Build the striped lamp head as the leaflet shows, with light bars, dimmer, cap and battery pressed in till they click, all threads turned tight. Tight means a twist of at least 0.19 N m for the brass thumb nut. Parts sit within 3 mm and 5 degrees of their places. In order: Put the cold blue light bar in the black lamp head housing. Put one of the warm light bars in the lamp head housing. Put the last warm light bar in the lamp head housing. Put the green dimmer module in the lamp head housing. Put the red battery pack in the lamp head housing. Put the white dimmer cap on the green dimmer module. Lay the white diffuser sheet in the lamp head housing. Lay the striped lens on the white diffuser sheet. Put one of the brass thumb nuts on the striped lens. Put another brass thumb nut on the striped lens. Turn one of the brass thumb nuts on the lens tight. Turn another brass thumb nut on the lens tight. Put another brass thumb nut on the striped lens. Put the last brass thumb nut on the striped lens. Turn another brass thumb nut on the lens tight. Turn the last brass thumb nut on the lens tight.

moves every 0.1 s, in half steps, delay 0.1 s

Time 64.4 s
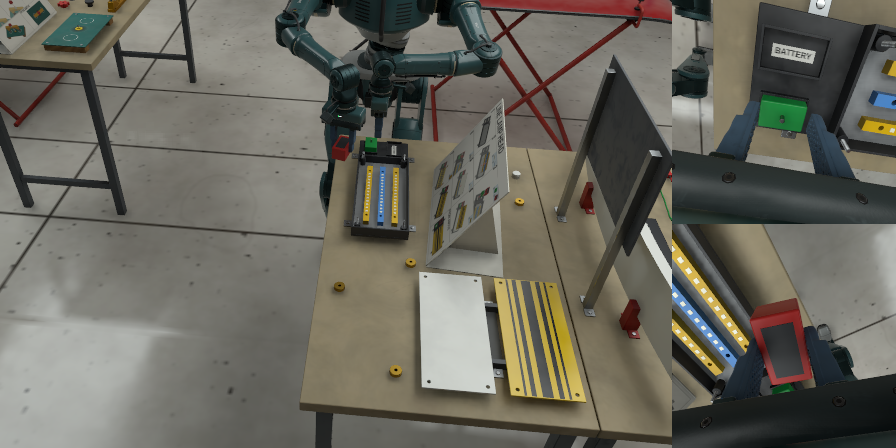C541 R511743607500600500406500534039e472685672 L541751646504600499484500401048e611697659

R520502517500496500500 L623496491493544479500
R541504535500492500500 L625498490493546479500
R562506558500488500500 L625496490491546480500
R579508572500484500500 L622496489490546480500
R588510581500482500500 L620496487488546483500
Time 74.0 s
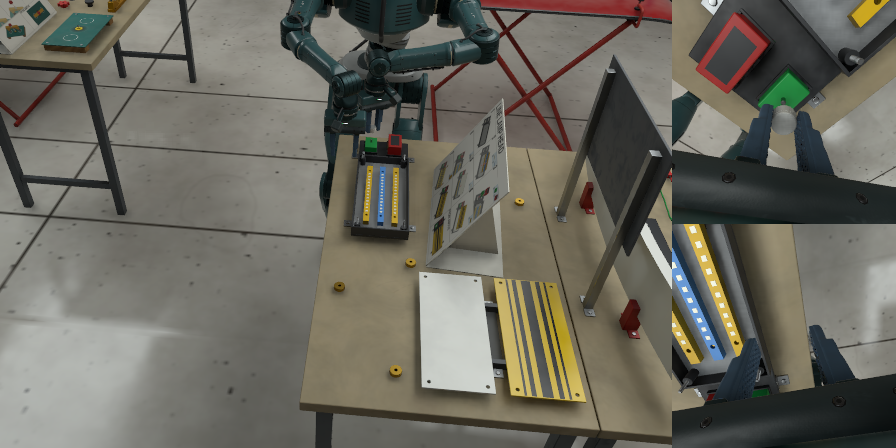C541 R512746606500600500400500504049e476687671 L534752646500600500410500457023e608686657

L502536499
L502538499
L502534499
L500530500498500501500
R500502500 L501526497
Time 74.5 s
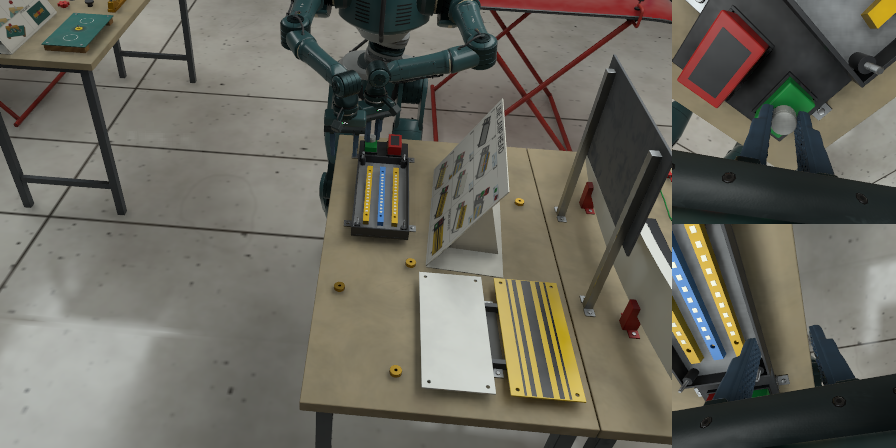C541 R512746606500600500400500504049e476687671 L534761646500600500410500457023e608691657

L502518499
L502516499
hold
L502514499
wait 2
R486494509 L502506499
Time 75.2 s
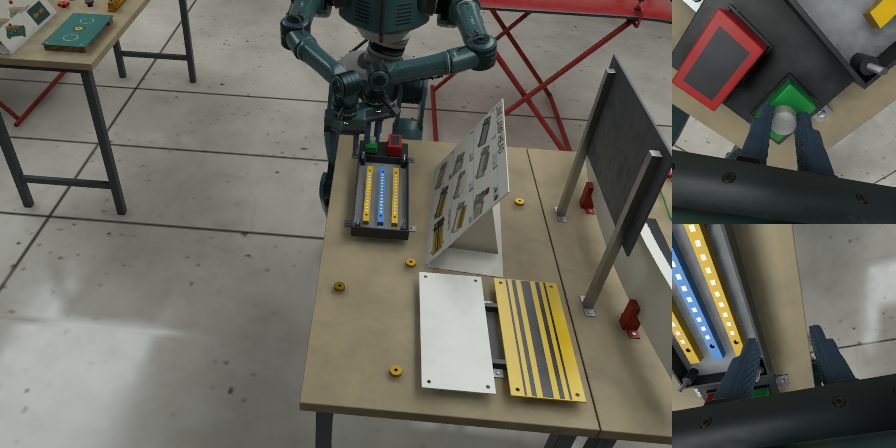C541 R512746606500600500400500504049e475688671 L534761646499600499410499457023e607692657

R467486523 L504500499
R447478538497500499500 L503498501
R437474547 L503498501501500497510
R433472553
R435472552 L502494499
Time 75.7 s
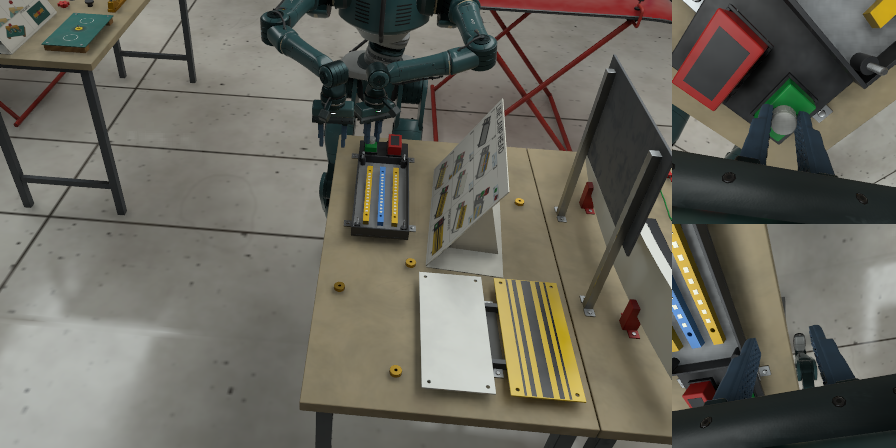C541 R502742613500600499400500504049e459685676 L534761646500600499410500457027e607692657

R446478542 L500478500
R461484529 L498456501
R480492517 L495436506
L491428511500496500500
R500500500 L482452522502492499500
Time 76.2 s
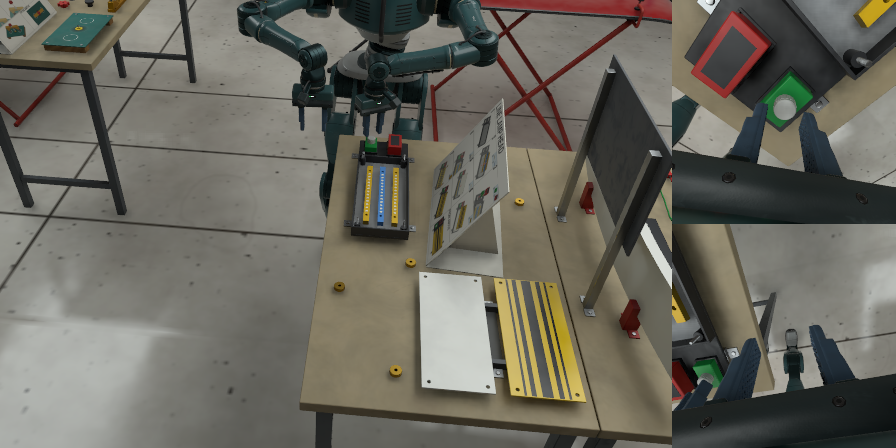C541 R490737623500600499400500504049e444683683 L534753646500600500410500457033e608687657

L475482529502490499500
L481498521
R500500500
hold
hold
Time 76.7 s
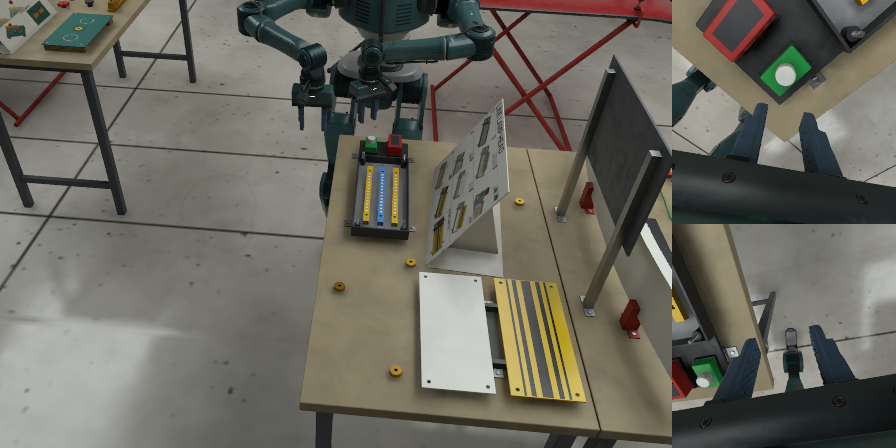C541 R490737623500600500400500504049e444683683 L530746651501600500412501452033e604684657

hold
B500497495
B500492486
B499486475
B498480465
B497475457
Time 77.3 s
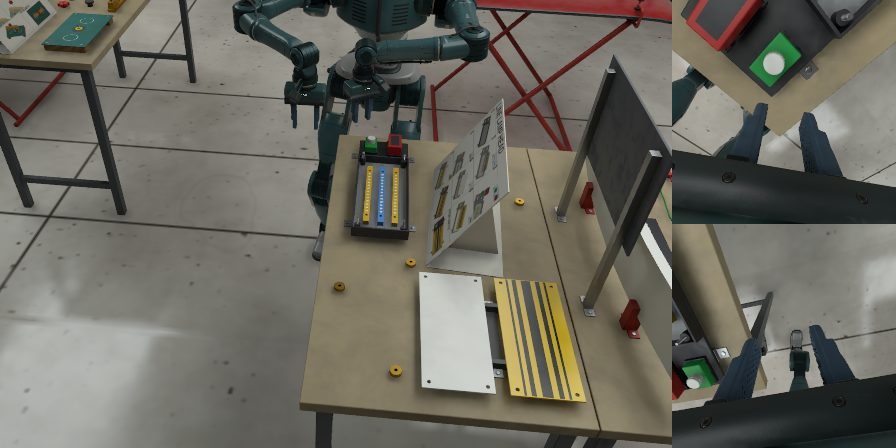C541 R482737626500600500400500507049e438683688 L523746652500600500410500456033e598684655

B497471450
B497468444
B497466440
B496465438
B496464437
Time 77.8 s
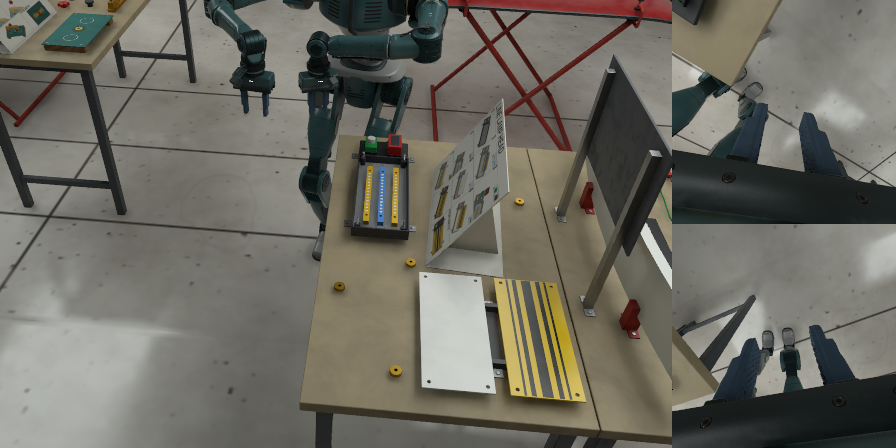C541 R443737645500600500404500526049e412683714 L489746662501600500403501474033e562684651

B496465438
B496467441
B496469445
B497473452
B498477459
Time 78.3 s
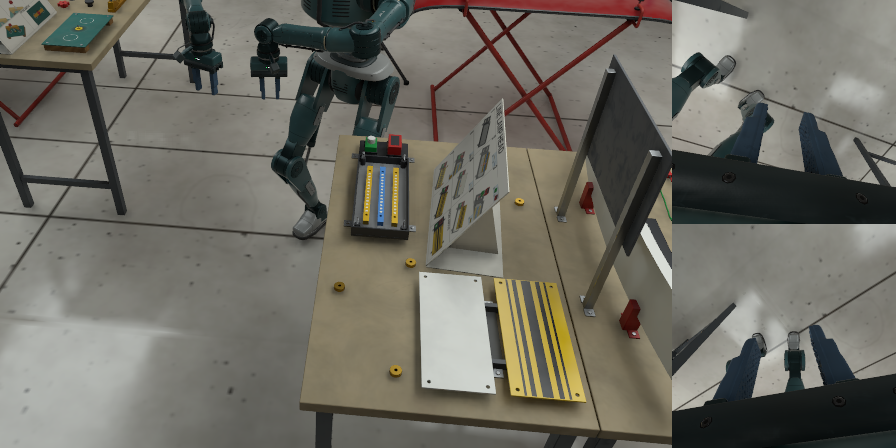C541 R404737676500600499412500547049e389683750 L452746683501600500400501496033e521684655

B499482469
B499488478
B499494488
B500498497
B502498503
